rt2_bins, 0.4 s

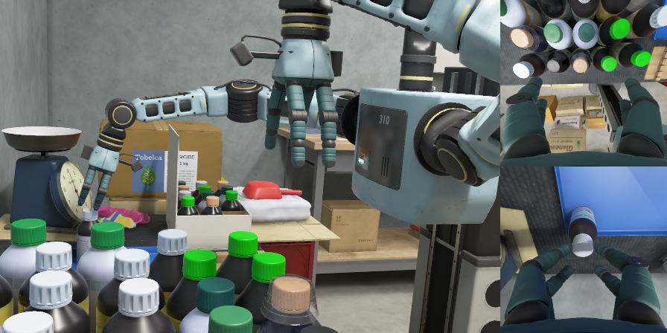R 680 -347 906, 31 1 -95, -4 100 0, 32, tips 19 -24 131, 19 24 131, -19 24 131, -19 -24 131. L 372 289 1137, 0 0 -100, 0 -100 0, 112, tips 19 66 131, 19 -66 131, -19 -66 131, -19 66 131. Base. Camera 570 913 1226, -21 -96 -18, -98 21 6

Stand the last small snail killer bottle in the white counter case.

0 127 127 120 128 128 128 187 128 130 128 128 126 128 128 126 128 128 130 128 128 128 128 128 128 128 0 128 128 128 128 128 128 128 128 128 128 128 128 128 128 128
